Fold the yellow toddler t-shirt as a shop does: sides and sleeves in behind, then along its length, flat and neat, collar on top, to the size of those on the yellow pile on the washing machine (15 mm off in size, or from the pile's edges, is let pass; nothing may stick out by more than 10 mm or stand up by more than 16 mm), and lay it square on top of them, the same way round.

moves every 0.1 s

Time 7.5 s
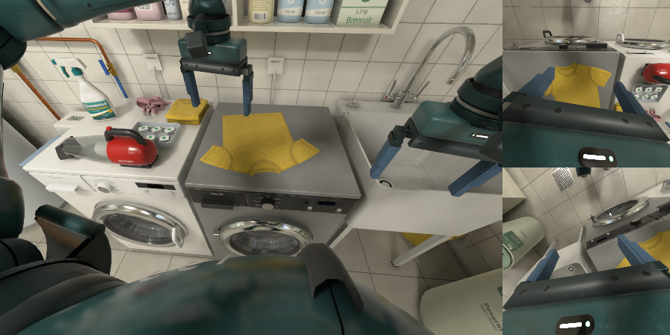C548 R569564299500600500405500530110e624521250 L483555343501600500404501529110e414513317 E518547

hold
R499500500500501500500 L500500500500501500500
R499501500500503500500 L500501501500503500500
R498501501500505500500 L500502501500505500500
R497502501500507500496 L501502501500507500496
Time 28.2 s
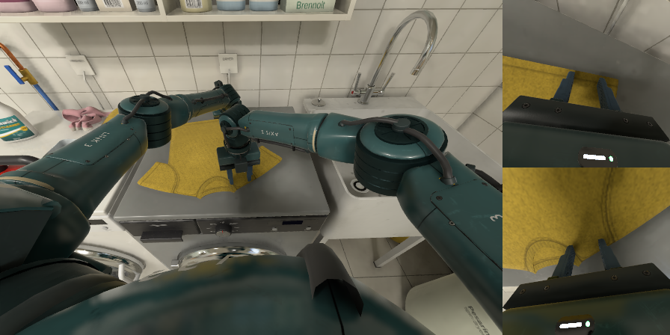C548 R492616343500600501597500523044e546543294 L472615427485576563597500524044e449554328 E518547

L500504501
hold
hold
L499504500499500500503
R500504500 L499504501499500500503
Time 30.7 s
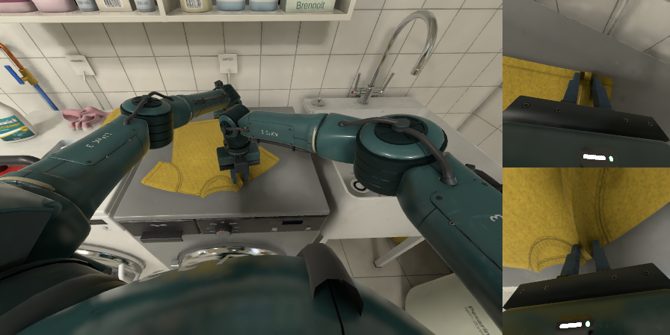C547 R492616343500600501597500523024e546543294 L473615428485576563597500524024e450554328 E518547

hold
R501504500499499500497 L498505501499500500497
hold
R501503500 L499505500
hold
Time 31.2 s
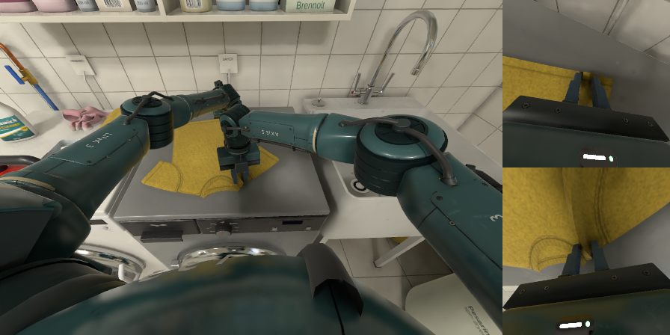C547 R492616343499600501597501524022e546543294 L473615428485576563597499523021e450554328 E518547

R500504500500500499495 L499505500499500501496
hold
hold
R501503501
R501503501499500499497 L499505500499500500496
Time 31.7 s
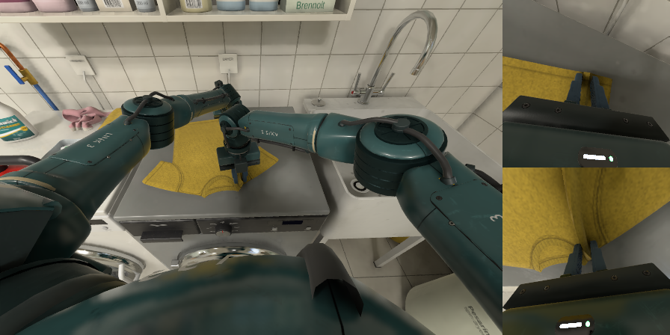C547 R492616343500600501597500524017e546543294 L473615428485576563597500524017e450554328 E518547

hold
R500504500
R500504500500500500500
R500503500500500500496 L499505501500500500496
hold
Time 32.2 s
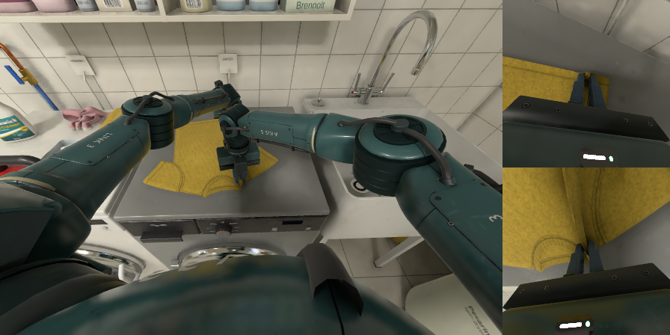C547 R492616343500600501597500523010e545543294 L473615428485576563597500524010e450554328 E518547

R501504500
L498505500
R501504500500500500497 L498505500499500500497
hold
R501503501499500499503 L499505500499500500503
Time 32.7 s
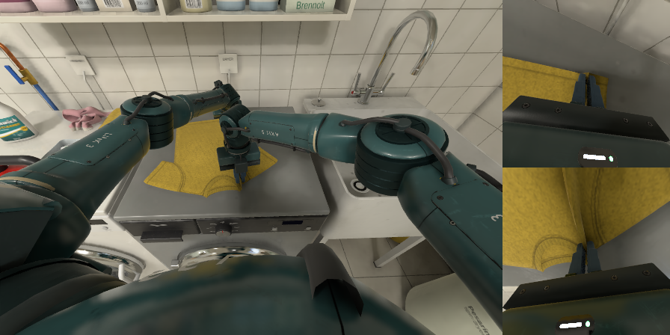C547 R492616343499600501597500523006e546543294 L472615428485576563597499523006e450554328 E518547

hold
R500504500500500500497 L499505500499500501497
R500504500500500500500
hold
R500503500 L499505501500500500503
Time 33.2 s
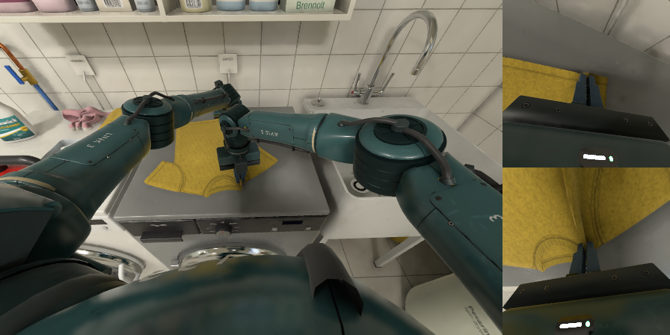C547 R492616343500600501597500523004e546543294 L473615428485577563597500523004e450554328 E518547

L499505501500500500495
hold
R500504500500500500490 L498505500
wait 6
R500503500
hold
hold
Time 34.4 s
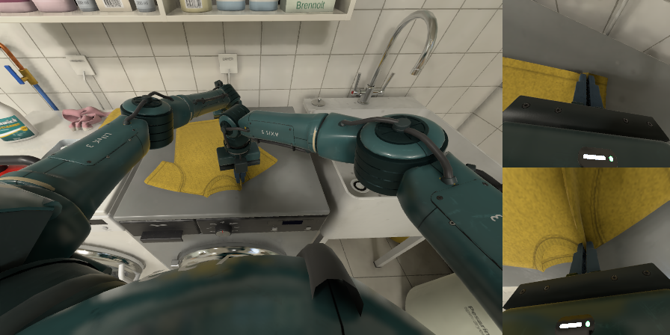C547 R492616343500600501597500523004e546543294 L473615428485576563597500523003e450554328 E518547

R500501500 L498503499
R500499499 L497501498
R500496498 L496498497499499500500
R500493497499499500500 L496494497
R500490496 L496490497500499500500
